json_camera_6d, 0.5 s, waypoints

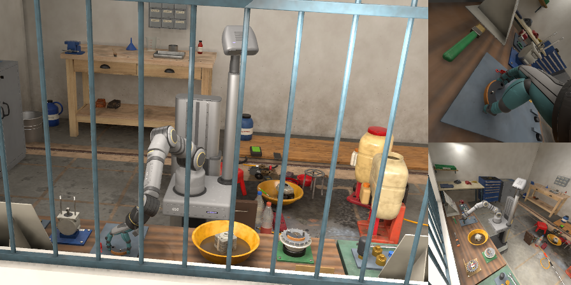R -338 380 1710, -5 94 35, -96 -14 23, 60, tips 13 4 105, 18 74 106, 3 79 105. Base. Camera 1796, 5 -93 -35
{"arm": {"position": [-0.338, 0.380, 1.710], "rotation": [-0.269, 0.323, -0.907, -0.962, -0.142, 0.235], "gripper": 0.060, "thumb": [0.013, 0.004, 0.105], "index": [0.018, 0.074, 0.106], "middle": [0.003, 0.079, 0.105]}, "base": [0.000, 0.000, 0.000]}

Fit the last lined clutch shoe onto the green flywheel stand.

{"arm": {"position": [-0.332, 0.350, 1.698], "rotation": [-0.243, 0.314, -0.918, -0.968, -0.136, 0.210], "gripper": 0.045, "thumb": [0.013, 0.018, 0.105], "index": [0.018, 0.067, 0.106], "middle": [0.004, 0.072, 0.105]}, "base": [0.000, 0.000, 0.000]}
